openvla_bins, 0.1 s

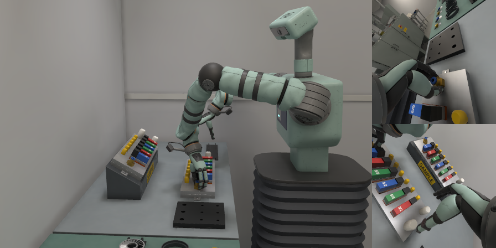R 73 60 1574, 0 97 22, -98 5 -19, 79, tips 12 -6 104, 17 85 105, 3 85 106. L 44 220 1314, 0 97 22, -51 -19 84, 18, tips 13 -24 104, 18 -56 105, 4 -53 105. Base. Camera 549, 0 -97 -22

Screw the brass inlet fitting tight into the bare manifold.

128 128 128 128 128 128 250 128 128 128 128 128 128 128 128 128 128 128 128 128 166 137 10 128 129 128 128 128 128 128 128 128 128 128 128
